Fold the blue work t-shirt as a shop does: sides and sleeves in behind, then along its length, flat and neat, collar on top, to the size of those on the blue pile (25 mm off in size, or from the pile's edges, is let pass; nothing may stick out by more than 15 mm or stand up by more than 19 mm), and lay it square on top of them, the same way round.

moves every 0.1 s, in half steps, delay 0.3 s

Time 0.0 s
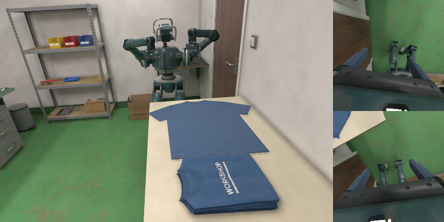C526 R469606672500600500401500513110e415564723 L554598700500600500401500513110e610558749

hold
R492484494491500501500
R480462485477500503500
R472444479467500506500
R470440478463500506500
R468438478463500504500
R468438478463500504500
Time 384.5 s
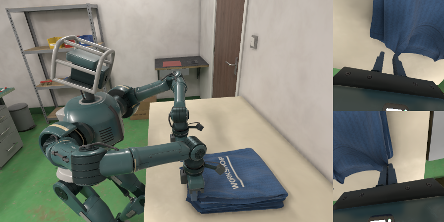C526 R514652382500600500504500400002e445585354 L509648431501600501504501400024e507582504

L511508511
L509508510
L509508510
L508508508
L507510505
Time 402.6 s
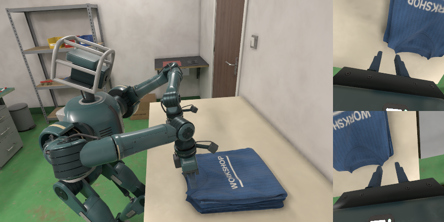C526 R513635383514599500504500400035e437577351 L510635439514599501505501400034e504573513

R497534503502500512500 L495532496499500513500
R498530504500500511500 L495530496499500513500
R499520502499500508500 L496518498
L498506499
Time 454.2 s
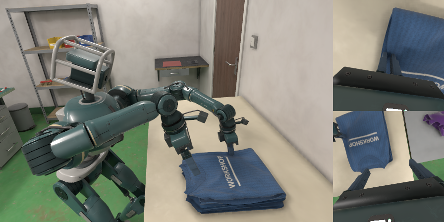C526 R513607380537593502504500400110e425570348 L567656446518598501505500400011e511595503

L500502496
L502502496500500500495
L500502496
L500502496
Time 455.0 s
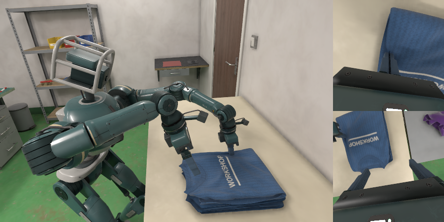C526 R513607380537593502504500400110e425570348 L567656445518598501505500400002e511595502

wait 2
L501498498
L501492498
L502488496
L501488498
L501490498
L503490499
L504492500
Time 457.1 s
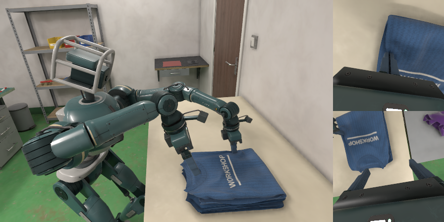C526 R513607380537593502504500400110e425570348 L570653444517598501504500400002e510595498

hold
hold
hold
hold
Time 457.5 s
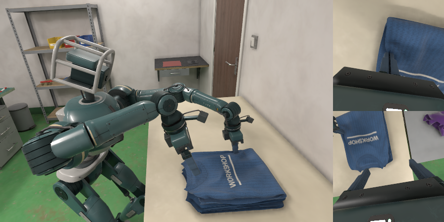C526 R513607380537593502504500400110e425570348 L572653444517598501504500400002e510595497

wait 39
R499504502500500500487
R498520504500500504500
R498538506500500511480
R499548506499500513500
R499548506499500513483e518504508
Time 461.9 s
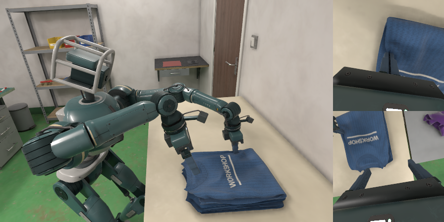C526 R513609381537593502504500400097e426570348 L572653444518598501504500400002e510595497

R497548507499500513500
R497546507500502515482
R499548508500500515500
R499548506499500513482
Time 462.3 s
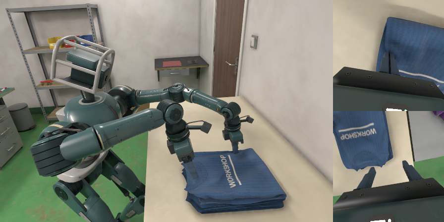C526 R513618382529596501504500400072e429572349 L572653444518598501504500400002e510595497

R497548507499500513500
R497544507499500513491
R499540506499500513500
R500538504500500511495
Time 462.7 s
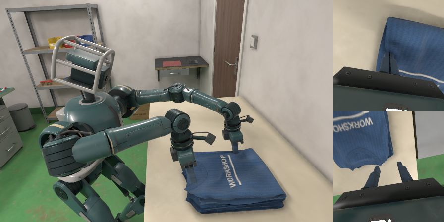C526 R513627383519598501504500400045e433574351 L572653444518598501504500400002e510595497

R500536504501500509500
R498536504501500509494
R498534504500500511500e516508509
R498534504500500511495e519506512
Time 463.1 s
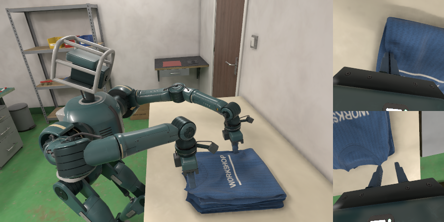C526 R512636384511599500504500400035e438577352 L572653444518598501504500400002e510595497

R500532504501500509500
R500532504499500508500
R501520503
hold
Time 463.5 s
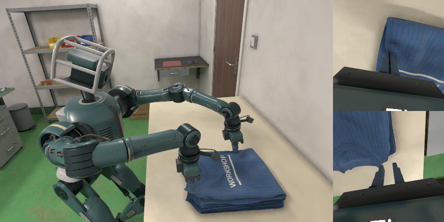C526 R512644385503600500504500400024e442580354 L572653444518598501504500400002e510595497

hold
hold
hold
hold
hold
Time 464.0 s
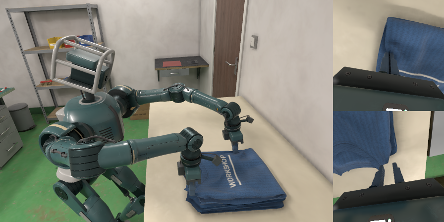C526 R512646386501600500504500400024e444581355 L572653444518598501504500400002e510595497

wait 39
R502506501
R504510502
R506514501
R508512501
R508512501
R506512502
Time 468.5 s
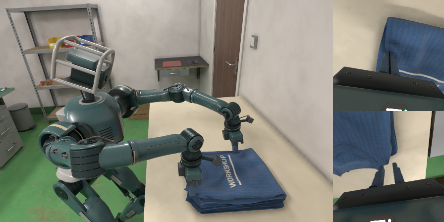C526 R513648386501600500504500400024e445582355 L572653444518598501504500400002e510595497

R504512502
R504512500
R503510499
R502510501
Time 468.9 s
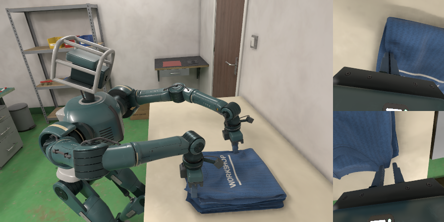C526 R514651386501600500504500400024e446583356 L572653444518598501504500400002e510595497

R502510501
R502510501
R503508499
R503508499
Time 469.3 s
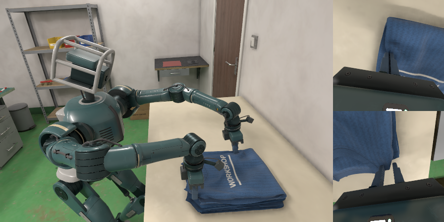C526 R515652386501600500504500400024e446584356 L572653444518598501504500400002e510595497

R502510501
R502510501
R502510501
R503508499
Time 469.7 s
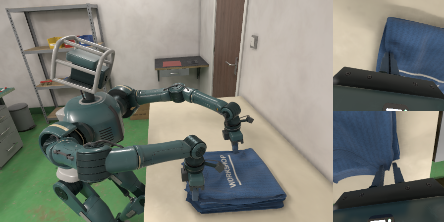C526 R515654386501600500504500400024e447585356 L572653444518598501504500400002e510595497

R503506499
hold
hold
hold
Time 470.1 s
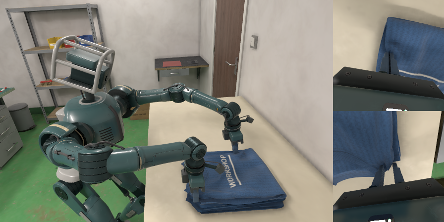C526 R516656386501600500504500400024e448586356 L572653444518598501504500400002e510595497

hold
R500502500500500500497
hold
hold
R500502500500500500496
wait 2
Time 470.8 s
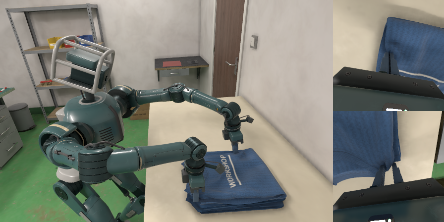C526 R516656387501600500504500400021e448586356 L572653444518598501504500400002e510595497

hold
R501502498499500502496
hold
R500502500
hold
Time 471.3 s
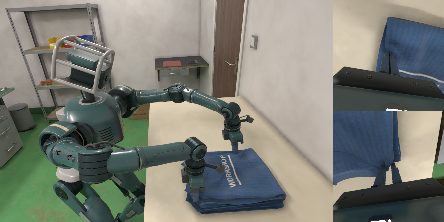C526 R516656387501600500504500400017e448586356 L572653444518598501504500400002e510595497

R500502500500500500497
R500502500500500500497
hold
hold
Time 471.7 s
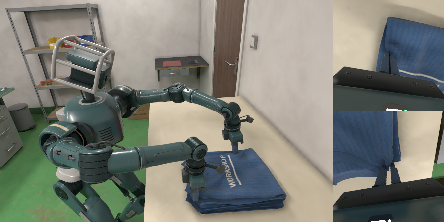C526 R516656387500600500504500400013e448586357 L572653444518598501504500400002e510595497

R501502498500500500497
hold
R500502500500500500497
hold
hold
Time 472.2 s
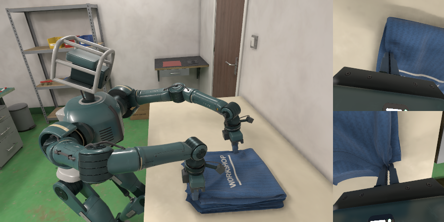C526 R516656387500600500504500400007e448586357 L572653444518598501504500400002e510595497

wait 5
R501496498
R501488498
R501484498
R501484498
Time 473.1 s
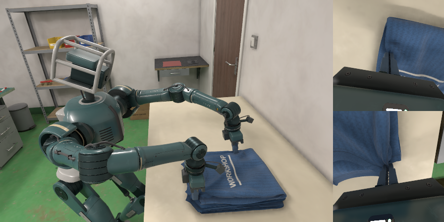C526 R516656387500600500504500400004e448586357 L572653444518598501504500400002e510595497

R501484498
R501486498
R501490498
R500494496
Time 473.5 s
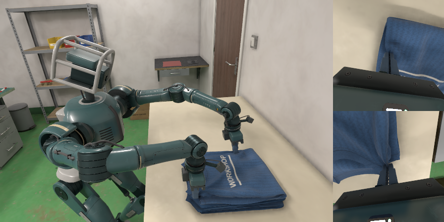C526 R516653386500600500504500400004e447585357 L572653444518598501504500400002e510595497

R501496494
R502498494
R502500494
R502502494
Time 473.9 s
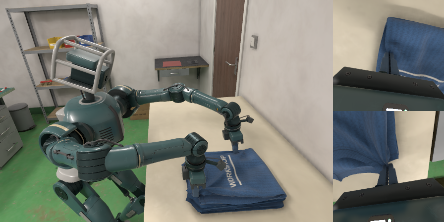C526 R516651386500600500504500400004e447585356 L572653444518598501504500400002e510595497

R501502494
R500502496
R500502496
hold
